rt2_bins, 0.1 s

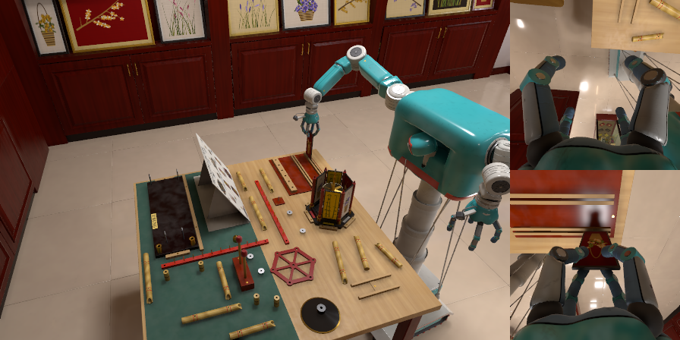R 296 -573 169, -1 0 -100, -78 -62 0, 30, tips 0 -21 123, 22 0 123, 0 22 123, -22 0 123. L 314 403 343, -1 -1 -100, 67 -74 0, 106, tips 0 60 123, 59 0 123, 0 -60 124, -60 0 123. Base. Camera 1228 865 1178, -31 -74 -59, -92 40 -2

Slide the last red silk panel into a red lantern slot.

0 128 128 128 128 128 128 199 128 130 128 126 128 128 128 126 128 130 128 128 128 128 128 128 128 128 40 128 128 128 128 128 128 128 128 128 128 128 128 128 128 128
